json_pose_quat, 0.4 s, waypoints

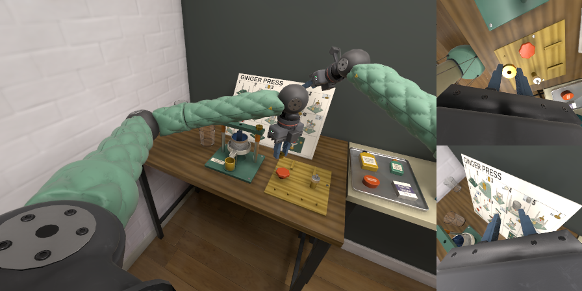R 1014 316 320, 42 68 -60, 85 -52 1, 39. L 713 267 163, 1 0 -100, 91 -41 0, 27. Base. Head 41 35. Camera 133 63 610, 61 53 -58, 65 -76 0
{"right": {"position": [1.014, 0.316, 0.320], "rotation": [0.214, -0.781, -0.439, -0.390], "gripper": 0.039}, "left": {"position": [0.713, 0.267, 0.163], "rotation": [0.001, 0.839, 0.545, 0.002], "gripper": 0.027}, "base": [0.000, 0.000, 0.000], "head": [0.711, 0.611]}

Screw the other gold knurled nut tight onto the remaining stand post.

{"left": {"position": [0.708, 0.420, 0.225], "rotation": [0.002, 0.756, 0.655, 0.000], "gripper": 0.021}}
